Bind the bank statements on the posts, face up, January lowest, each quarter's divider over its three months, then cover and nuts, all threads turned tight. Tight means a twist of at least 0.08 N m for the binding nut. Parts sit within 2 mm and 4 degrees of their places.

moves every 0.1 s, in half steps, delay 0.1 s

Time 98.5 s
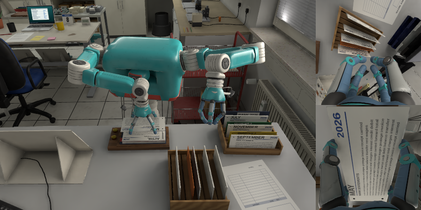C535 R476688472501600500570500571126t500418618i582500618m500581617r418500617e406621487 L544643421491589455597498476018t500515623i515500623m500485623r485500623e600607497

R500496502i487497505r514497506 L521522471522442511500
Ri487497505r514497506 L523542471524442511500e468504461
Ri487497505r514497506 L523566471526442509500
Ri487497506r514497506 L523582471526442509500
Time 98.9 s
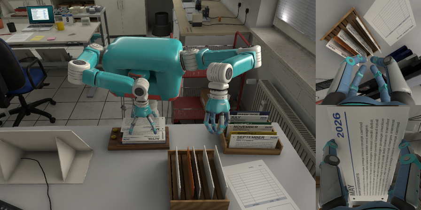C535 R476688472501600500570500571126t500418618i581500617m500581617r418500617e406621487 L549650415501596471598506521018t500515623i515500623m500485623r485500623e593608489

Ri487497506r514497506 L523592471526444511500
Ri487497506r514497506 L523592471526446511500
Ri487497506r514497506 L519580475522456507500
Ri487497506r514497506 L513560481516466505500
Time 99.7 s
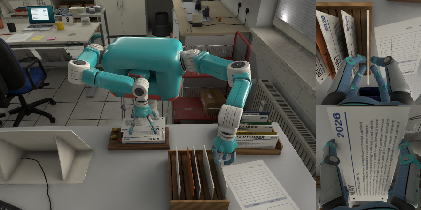C535 R476688472501600500570500571126t500418618i582500618m500581617r418500617e406621487 L556678406500600500570500571018t500515623i515500623m500485623r485500623e581621474

Ri486497505r514497506
Ri486497505r514497506
Ri487496505r514497506
Ri487496506r514496506
Ri487496506m500490505r514496506
R500498500502500502500i487496506r514496506
R500500498i487496506r514496506
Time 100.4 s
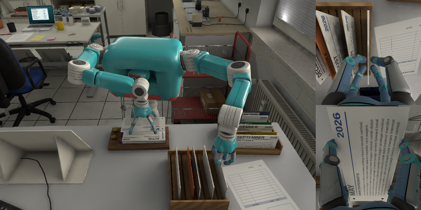C535 R476688472501600500570500571126t500418618i581500617m500582617r418500617e406621487 L556678406500600500571500571018t500515623i515500623m500485623r485500623e580621474

Ri487496506r513496506 L500498502
R500500502i487496506r513496506
R500502502i486496506r513496506
R500506502i486496506r514496506
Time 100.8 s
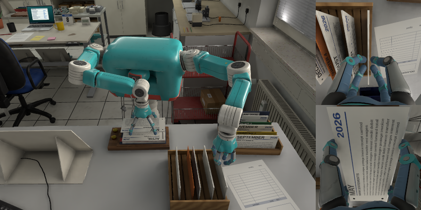C535 R475689471500600501570499571126t500418618i581500618m500582617r418500617e406622487 L556678406500600500571500571018t500515623i515500623m500485623r485500623e580621474

R500508502i486496506r514496506
R500508502i486496506r514496506
R500506502i486496506r514496506
R500508502i486496506r514496506
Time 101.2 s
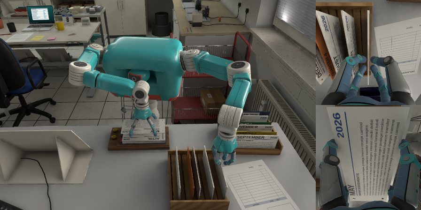C535 R475691471500600501570499571126t500418618i581500618m500582617r418500617e407623487 L556679406500600500571500571018t500515623i515500623m500485623r485500623e581621474

R500508502i486496506r514496506
R500508502i486496506r514496506
R500508502i486496506r514496506
R500508502i486496506r514496506
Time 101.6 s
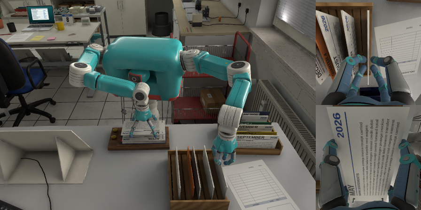C535 R475694472500600501570499571126t500418618i581500618m500582617r418500617e407624487 L556679406500600500571500571018t500515623i515500623m500485623r485500623e581621474

R500506502i486496506r514496506 L500502502
R500506502i486496506r514496506 L500506502
R500506502i486496506r514496506 L500508500
R500504502i486496506r514496506 L500508500
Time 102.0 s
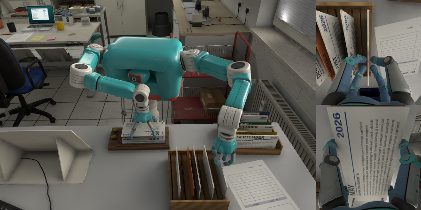C535 R475696472500600501570499571126t500418618i581500618m500582617r418500617e407625487 L556680406500600500571500571018t500515623i515500623m500485623r485500623e581621474

R500504500i486496506r514496506 L500508500
R500504500i486496506r514496506 L500508502
R500506502i486496506r514496506 L500508502
R500506502i486496506r514496506 L502508502
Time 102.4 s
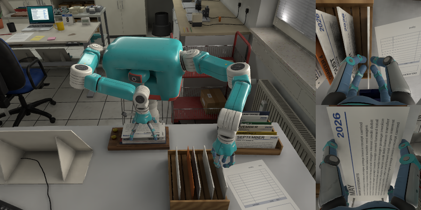C535 R475698471500600501570499571126t500418618i581500618m500582617r418500617e407626487 L555682406500600500571500571018t500515623i515500623m500485623r485500623e580622474

R500504502i486496506r514496506 L500508502
R500504500i486496506r514496506 L500508502
R500506502i486496506r514496506 L500508502
R500506502i486496506r514496506 L500506502
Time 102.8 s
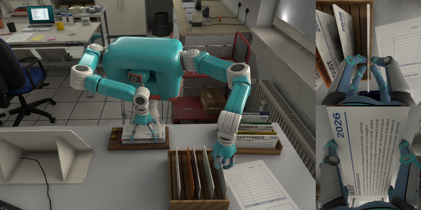C535 R475699471500600501570499571126t500418618i581500618m500582617r418500617e407627487 L556685406500600500571500571018t500515623i515500623m500485623r485500623e580623474

R500506502i486496506r514496506 L500502502
R500508502i486496506r514496506 L500500502
R500506502i486496506r514496506
Ri486496506r514496506
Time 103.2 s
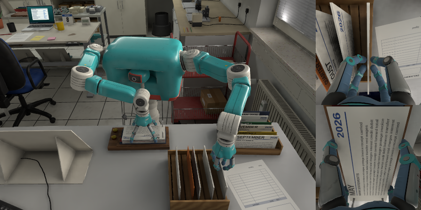C535 R475702472500600501570499571126t500418618i581500618m500582617r418500617e407629487 L556686406500600500571500571018t500515623i515500623m500485623r485500623e581624474

Ri486496506r514496506
Ri486496506r514496506
Rt500508503i488497505m500491504r512497505 Lt500499500i499500500m500502500r501500500
R500494502t500504502i495498503m500496502r505498503 Lt500496500i495500500m500505500r504500500
R500492502t500499500i501500500m500501500r499500500 Lm500505500
R500492502t500498499i502500499m500502499r498500499 Lt500496500i495500500m500505500r504500500
R500490500t500497498i502500498m500503498r498500498 Lt500496500i495500500m500506500r504500500
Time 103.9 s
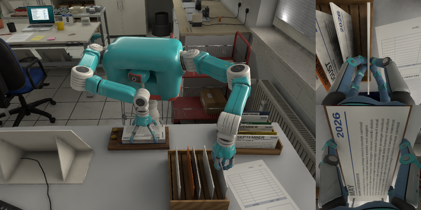C535 R475701472500600501570499571126t500417617i583500617m500583617r416500616e407629487 L556686406500600500571500571010t500512623i512500623m500488623r488500623e581624474

R500484500t500497497i503500497m500503497r497500497 Lt500497500i495500500m500506500r504500500
R500476502t500490492i511500493m500510493r489500493 Lt500499499i497500498m500504498r502500499
R502458502i511500493r491500494 L500494500t500495496i491500494m500509494r508500495
R502436500m500508495 L500488500t500491494i487500491m500514490r513500491
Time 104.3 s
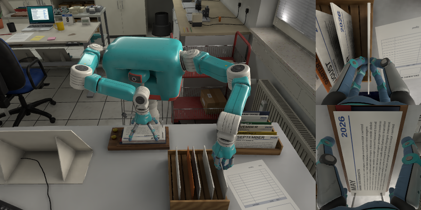C535 R475697472500600501570499571126t500410611i591500612m500590612r409500611e407627487 L556686406500600500571500571007t500511623i510500624m500491624r489500623e581624474

R502418502496496498500r498500499 L500468502t500490495i486500492m500514491r514500492
R504404502494492496500t500499499r498500499 L500444504
R506396500492488494500 L500418504
R510396498488484490500 L500398502
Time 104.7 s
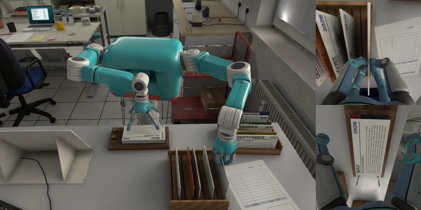C535 R476679471502600497567500574126t500406608i595500609m500595609r405500609e406617488 L556678406500600500571500571004t500510622i508500622m500492623r490500622e580621474

R512406496486482489500 L500392504
R512420496486480489500 L498396504500502502500
R512442496486480489500 L496414508500512502500
R512464496486480489500 L490438512500524502500
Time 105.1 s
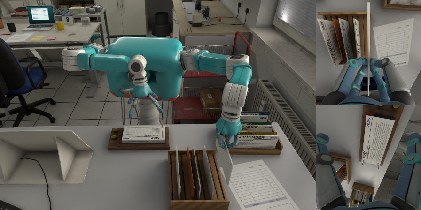C535 R479660469511599487556504583126t500405608i595500609m500595609r405500609e403607491 L555655406499600500572501570004t500510622i508500622m500492623r490500622e578613475

R512482496486480489500 L485462519500538506500
R512490494485482487500 L481482525500550508500
R510494494485482487500 L477496529500558508500
R510494496486480489500 L475498531498562510500
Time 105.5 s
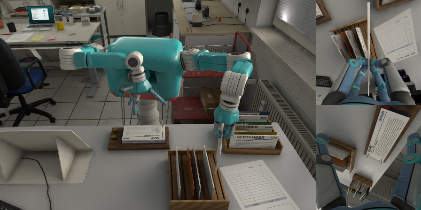C535 R482657467523595479544509589126t500405608i595500609m500595609r405500609e399606491 L552649411495600501590504544004t500510622i508500622m500492623r490500622e579610476

R512494496486480489500 L475496531496564510500e521498515
R512494496486480489500 L477496531496564510500
R512494494486480489500 L475496533496564512500
R512494494485480487500 L475496531494562512500
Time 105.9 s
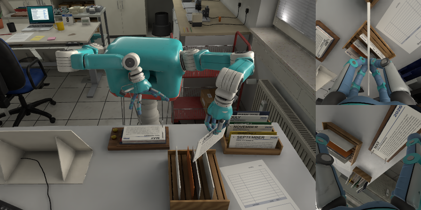C535 R484656466535590473531516594126t500405608i595500609m500595609r405500609e395609491 L546649417488599503599512496004t500510622i508500622m500492623r490500622e583610479

R512494496483482487500 L475498531492562512500
R510494496484482489500 L473498531490562512500
R510494494486480489500 L475496531490562512500
R510494494486480489500 L475496531490562512500
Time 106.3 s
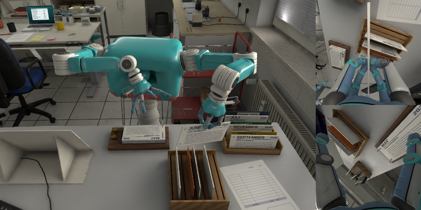C535 R487655464547583469519525595126t500405608i595500609m500595609r405500609e391612490 L540649424481598505585519450004t500510622i508500622m500492623r490500622e587611482

R510494494486480489500 L475498531488562512500
R512494496486480489500 L475498531487562515500
R512494496485482487500 L477496531485560515500
R512494494485482487500 L475496531484560513500t500491495i488501493r512501493
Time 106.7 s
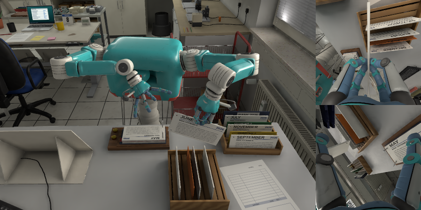C535 R490654462558574468507535593126t500405608i595500609m500595609r405500609e388616490 L535649431473596507550520416004t500510622i508500622m500492623r490500622e590613484

R512494494486480489500 L473498531484562513500i488501493r512501493
R512494494486480489500 L475498531483562515500i488501493r513501493e512504512
R512494494486480489500 L477498533481560517500i488501493r513501493
R512494494486480489500 L475496533481558515500i488501493r512501493
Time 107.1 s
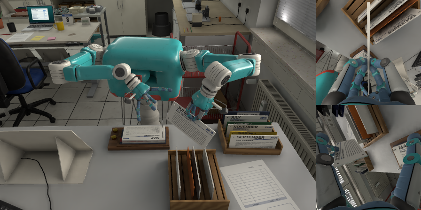C535 R493653461570565469497545589126t500405608i595500609m500595609r405500609e385621490 L529649437467594509505511401004t500509622i508500622m500492623r490500622e593615485

R512494494485480487500 L475496531481558515500i488501493r512501493
R512494494485480487500 L475498529479558515500i488501493m499513493r512501493
R510494494486482489500e494518500 L475498531477558517500i488501493m499513493r512501493
R510496496488484490500 L475496533477558517500i488502493r512502493
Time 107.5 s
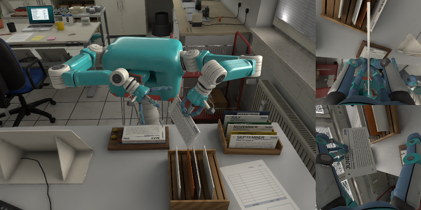C535 R495652459579555474489556582126t500405608i595500609m500595609r405500609e383627490 L523649444460591511461493408004t500509622i508500622m500492623r490500622e595617487

R518502495492488492500 L477496531475556515500i488502493m499513492r512502493
R530512493494492494500 L477498529475554515500i488502493m499513492r512502493
R544520490 L481498525479546515500i488502493m499513492r512502493
R554526488 L485498521484536511500i488502493m499513492r512502493
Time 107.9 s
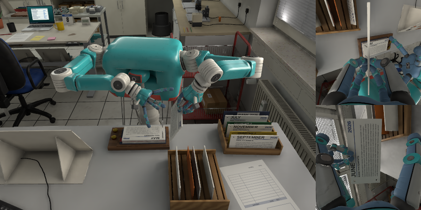C535 R500654457584549477485561578126t500405608i595500609m500595609r405500609e385631489 L518649450454588512429472435004t500509622i508500622m500492623r490500622e597619488

R546524490 L490496512490522506500i488502493m499513492r512502493
R532516495 L494496506494510504500i488502493m499513493r512502493
R516506499 Li488502493m499513493r512502493
Li488502493m499513492r512502493
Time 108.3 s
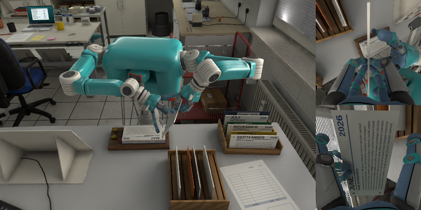C535 R509658455584549477485561578126t500405608i595500609m500595609r405500609e395635487 L516649452452586513422464448004t500509622i508500622m500492623r490500622e597621488

R500498502 Li488502493m499513492r512502493
Li488502493m499513492r512502493
Rt500502501m500499500 Li488502493m499513492r512502493
R510502498500498498500t500510508i491500506m500490506r509500506 Li488502493m499513492r512502493
R524508493498498494500t500512509i489500507m500488508r511500507 Lt500491494i488502493m499513492r512502493
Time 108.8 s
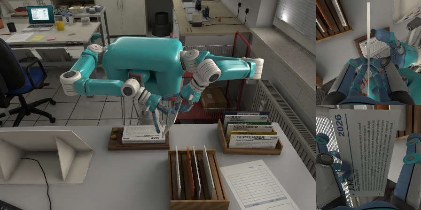C535 R509659455584549477485561578126t500406608i595500609m500595609r405500609e395635487 L516649453451586513423464448004t500509622i508500622m500492623r490500622e598621489

R524508495t500511509i489500507m500488509r511500507 Li488502493m499513492r512502493
R510504500500500498500t500511508i491500506m500488508r509500506 Li488502493m499513493r513502493
Rt500498498i491500506m500487507r501500500 Li488502493m499513492r512502493
R500500502t500503501i496500502m500495502r506500503 Lt500491495i488502493m499513492r512502493
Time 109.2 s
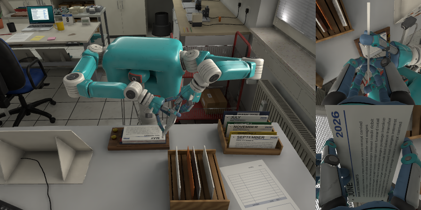C535 R513660453586546477486562577126t500416617i585500616m500584617r414500615e398637487 L516649452452586513423465448004t500509622i508500623m500492623r491500622e598621489

Rt500507503i491500504m500492503r512500506 Li487502493m499513492r512502493
Rt500513507i488500505m500490504r519500509 Li488502493m499513492r512502493
Rt500512506m500488505 Li488502493m499513492r512502493
Ri488499505r517499508 Li487502493m499513492r512502493
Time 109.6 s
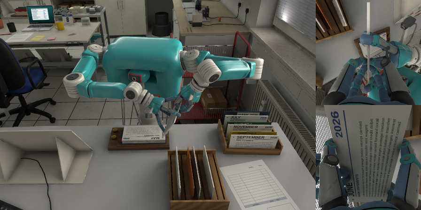C535 R513660453586546477487562577126t500417617i582500617m500581618r415500615e398638487 L516649452452587513423465448004t500509622i508500623m500492623r491500622e598621489

Ri488499505r516499507 Li487502493m499513492r512502493
Ri488499505r516499507 Li487502493m499513492r512502493
Lt500492496i488502493m499512493r511502494
Ri489499505m499489505r516499507 L500494502t500496498i495501497m500506497r505501497
Ri489499505m499489505r516499507 L502492502t500501500i501500500m500499500r499500500
Ri489499505m499489505r516499507 L502488502t500502500i502500500m500498500r498500500
Ri489498505m499489505r516498507 L504488502t500503500i503500500m500497500r497500500
Ri489498505m499489505r516498507 L508484502i501500499m500499499
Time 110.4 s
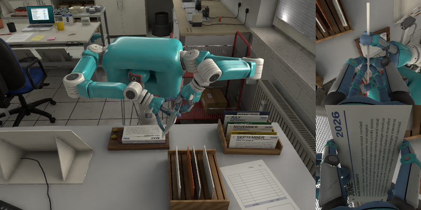C535 R513660453586546477487562577126t500418617i582500617m500581618r416500616e398638487 L517649452451586513423464448008t500511622i511500623m500489624r489500622e598620489

Ri489498505m499489505r515498507 L512478500t500501500r499500500
R498496504502502502500i489498505m499489505r515498507 L524476499502492500500
R492494506506508506500i489498505m499489505r515498507 L540480502506480500500i501500500m500499500
R480494513514518511500i488498505m499489505r515498507 L562488506510466498500t500501500i502500500m500498500r499500500
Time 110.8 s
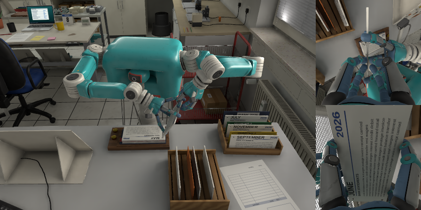C535 R513661454585547477487562578126t500418618i582500617m500581618r417500616e398637487 L520645452451586512424465446012t500513622i512500623m500488623r487500622e599619490

R469494517521528517500i488498505m499489505r515498507 L578494507514454497500
R461494522527538523500i488498505m499489505r515498507 L590498506516444495500t500502501r498500501
R455494524533544527500i489498505m499489505r515498507e500444502 L598498506518438493500
R453494526535544529500i489498505m499489505r515498507e504440504 L602498506518436489500e525472577
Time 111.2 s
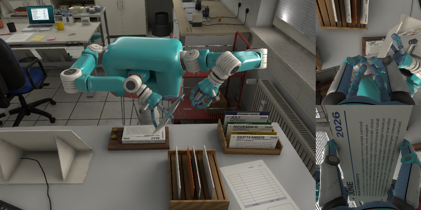C535 R506660457573561470497548588126t500418618i582500617m500581618r417500616e397630487 L536644452450587504446473421014t500514622i514500623m500486623r487500622e607615504

R451494526535544529500i489498506m499489505r515498507 L602496508520438487500
R451494526535546529500i489498506m499489505r515498507 L600502508517438485500
R453502526535546529500i488498506m499489505r515498507 L598518506517438483500
R453514524535544529500i487498506m499489505r515498507 L600540504519440481500
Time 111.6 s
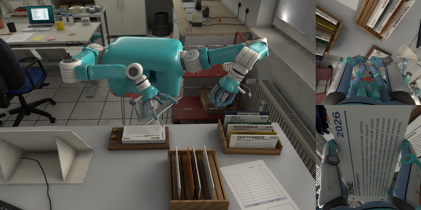C535 R495661462548582469521524595126t500419618i583500617m500581618r417500616e398618488 L558644453459591494488488401015t500515623i514500623m500486623r486500623e612610520

R453530524535544529500i487498505m499489504r515498506 L600560504519440479500
R453548524535544529500i487498505m499489504r515498506 L598578504517440477500
R455564524533544529500i488498505m499489505r515498506 L598592504517442475500
R459572520531538527500i488498505m499489505r515498506 L592592502517446473500
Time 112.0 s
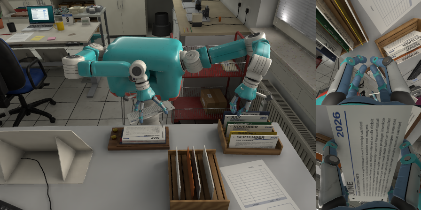C535 R484668468520596482549506587126t500419618i582500617m500581617r417500616e402616488 L581657453477597492533500406016t500515623i514500623m500486623r486500623e613608527

R467572515525530521500i488498505m499489505r515498506 L580580501515454475500
R476562511517522513500i488498505m499489505r514498506 L560560504511466482500
R486546507508512508500i488497505m499489505r514497506 L540538502505478486500
R494528504504504504500i488497505m499489505r514497506 L520516501502488492500
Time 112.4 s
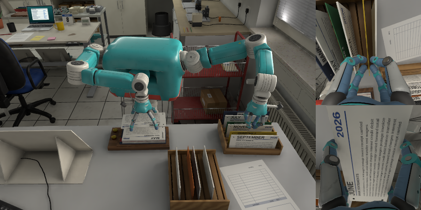C535 R476684471502600499569500573126t500419618i582500617m500581617r417500616e405622487 L599675453496600499564502423016t500515623i514500623m500486623r486500623e613610525

R498514502i488497506m499489505r514497506 L506504502
Ri488497506m499489505r514497506
Ri488497506m499489505r514497506
Ri488497506m499489505r514497506
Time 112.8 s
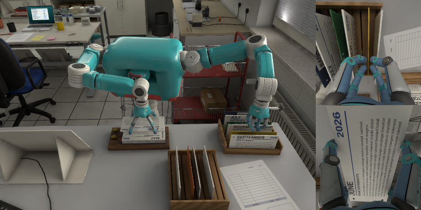C535 R475688472500600501570499571126t500419618i582500617m500581617r417500616e405625487 L602678453500600500568500426016t500515623i514500623m500486623r486500623e613610524

Ri487497506m499489505r514497506
Ri487497506m499489505r514497506
R502498500498500498500i487497506m499489505r514497506
R502500500496500498500i487497506r514497506
R502502500494500500500i487497506r514497506
R502502498494500500500i487497506r514497506
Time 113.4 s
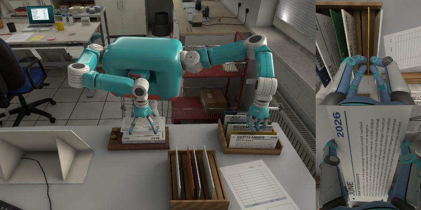C535 R475689472501600499570500571126t500419618i582500617m500581617r417500616e405625487 L602678453500600499568500426016t500515623i514500623m500486623r486500623e613610524

Ri487497506r514497506
Ri487497506r514497506
R500500502i487497506r513497506
R500504502i487497506r513497506
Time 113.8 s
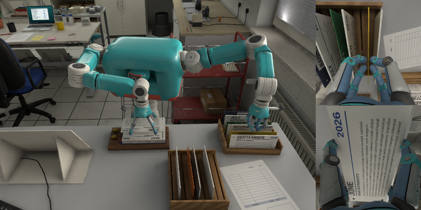C535 R476689471501600497570502571126t500419618i582500617m500581617r417500616e405625487 L602678453500600499568500426016t500515623i514500623m500486623r486500623e613610524

R500508502i487497506r513497506
R500508502i487497506r514497506
R500508502i487497506r514497506
R500508502i487497506r514497506
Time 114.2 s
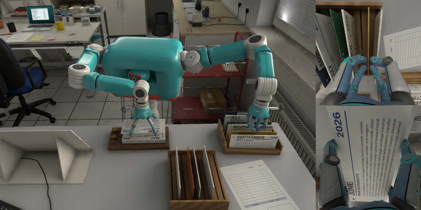C535 R476691471501600497570502571126t500419618i582500617m500581617r417500616e405626487 L602678453500600499568500426016t500515623i514500623m500486623r486500623e613610524

R500508500i487497506r514497506
R500508500i487497506r514497506
R500506502i487497506r513497506 L500500502
R500506502i487497506r513497506 L500506502
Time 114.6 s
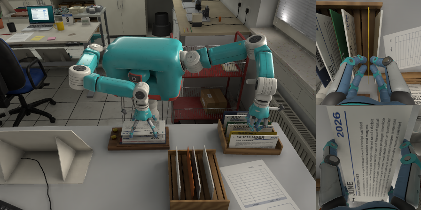C535 R476694471501600497570502572126t500419618i582500617m500581617r417500616e405627487 L602678453500600499568500426016t500515623i514500623m500486623r486500623e613610524

R502506502i487497506r513497506 L500508502
R502506500i487497506r514497506 L500510500
R500506500i487497506r514497506 L500510500500502500500
R500506502i487497506r514497506 L500508502
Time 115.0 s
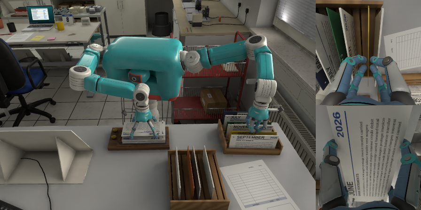C535 R476696471501600497570502572126t500419618i582500617m500581617r417500616e406628487 L602680453500600499567500426016t500515623i514500623m500486623r486500623e613611524

R500506502i487497506r513497506 L500508502
R500504502i487497506r513497506 L500508502
R500506500i487497506r513497506 L500508500
R500506500i487497506r513497506 L500508500
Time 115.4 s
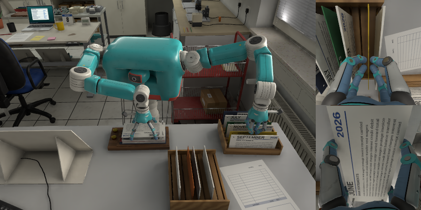C535 R476698471501600497570502572126t500419618i582500617m500581617r417500616e406629487 L602683453500600500567500426016t500515623i514500623m500486623r486500623e613611523

R500508500i487497506r513497506 L502506502
R500508502i487497506r513497506 L500502502
R500508502i487497506r513497506
R500506500i487497506r513497506
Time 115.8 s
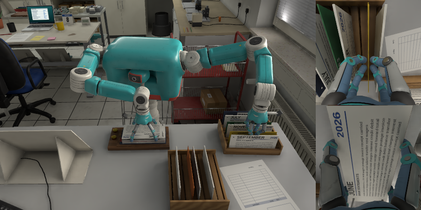C535 R476700471501600497570502572126t500419618i582500617m500581617r417500616e406631487 L602684453500600500567500426016t500515623i514500623m500486623r486500623e613612523

R500504500i487497506r513497506
Ri487497506r513497506
Ri487496506r513497506
Ri487496506r513497506
Rt500507503i491498505m500492504r509498505 Lt500495500i496500500m500504500r505500500
R500494502t500502501i497499501m500498501r503499501
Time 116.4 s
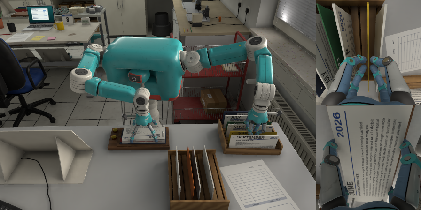C535 R476701471501600497570502572126t500419618i582500617m500581617r417500616e406632487 L602684453500600500567500426015t500515623i514500623m500486623r486500623e613612523

R500492502t500499499i501500499m500501499r499500499 Lt500495500i496500500m500505500r505500500
R500490500t500498498i502500498m500502498r498500498 Lt500495500i496500500m500505500r506500500
R500488500t500497498i503500498m500503498r497500498 Lt500495500i496500500m500505500r505500500
R500482502t500495496i504500497m500505497r496500497 Lt500500499i497500500m500500499r502500499
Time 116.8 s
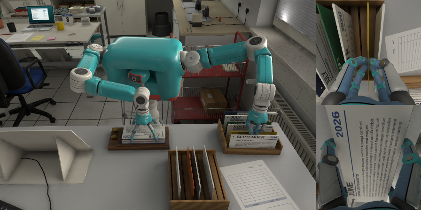C535 R476700471501600497570502572126t500416616i585500615m500583616r414500614e406631487 L602684453500600500567500426005t500509624i510500623m500490624r491500624e613612523

R500470502t500489491i511500493m500512493r489500494 Lt500496497i494500497m500507496r507500496
R500448500498500500500t500491493i509500495m500510494r492500496 L502492502t500492494i489500493m500512492r512500492
R502428500498496498500r496500497 L500482502t500489494i486500491m500516491r516500490
R508414500494492496500 L500460502m500514492r515500491
